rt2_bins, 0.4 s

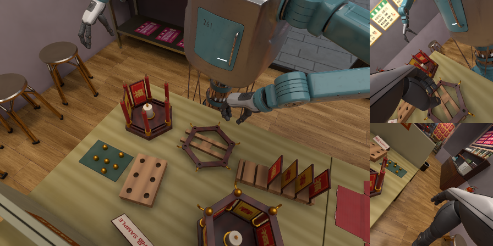R 400 -380 1035, 0 0 -100, 100 0 0, 96, tips 15 -12 123, 24 105 124, 6 106 125. L 338 238 983, -2 0 -100, -16 99 0, 19, tips 15 -30 125, 24 -64 126, 6 -63 125. Base. Camera 762 377 1500, -47 -38 -80, -66 75 3

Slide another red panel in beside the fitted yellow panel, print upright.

0 128 128 128 128 128 128 0 128 128 128 128 128 128 128 128 128 133 201 121 129 127 149 205 128 128 128 128 128 128 128 128 128 128 128 128
